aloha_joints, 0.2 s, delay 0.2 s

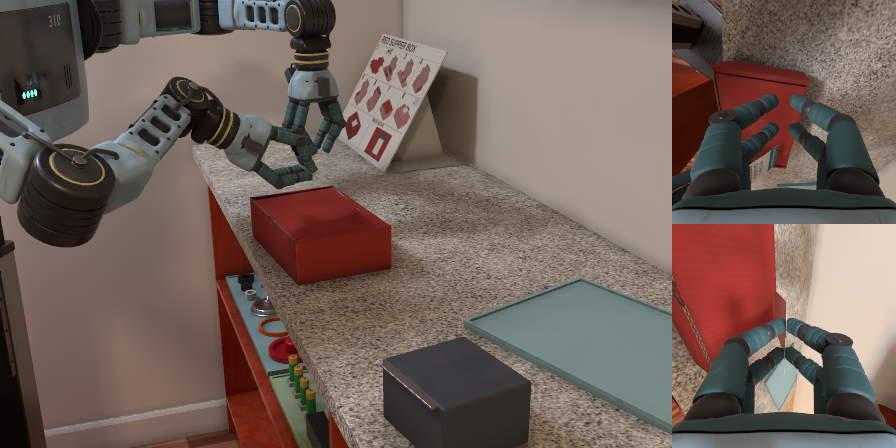R joints 56 11 -82 110 9 -69 61, 462 151 1046, 69 50 -53, 42 32 85, 0, tips 19 -4 131, 19 8 131, -19 7 131, -19 -6 130. L joints 86 72 -86 112 89 -91 -96, 437 316 1045, 0 0 -100, 72 69 0, 11, tips 18 14 131, 19 -13 131, -19 -14 131, -19 13 131. Torso joints 781. Base. Camera 825 -1053 1389, -24 91 -33, 97 24 -3
[1.505, 1.251, -1.506, 1.949, 1.549, -1.582, -1.679, 0.10, 0.018, 0.014, 0.131, 0.019, -0.013, 0.131, -0.019, -0.014, 0.131, -0.019, 0.013, 0.131, 0.983, 0.200, -1.435, 1.918, 0.156, -1.208, 1.073, 0.00, 0.019, -0.004, 0.131, 0.019, 0.008, 0.131, -0.019, 0.007, 0.131, -0.019, -0.006, 0.130, 0.781, 0.000, 0.000, 0.000]

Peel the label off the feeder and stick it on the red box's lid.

[1.505, 1.249, -1.506, 1.949, 1.549, -1.582, -1.676, 0.10, 0.018, 0.014, 0.131, 0.019, -0.014, 0.131, -0.019, -0.014, 0.131, -0.019, 0.014, 0.131, 0.973, 0.095, -1.454, 1.851, 0.121, -1.245, 1.095, 0.00, 0.019, 0.001, 0.128, 0.019, 0.001, 0.127, -0.019, -0.001, 0.127, -0.019, -0.001, 0.128, 0.782, 0.000, 0.000, 0.000]
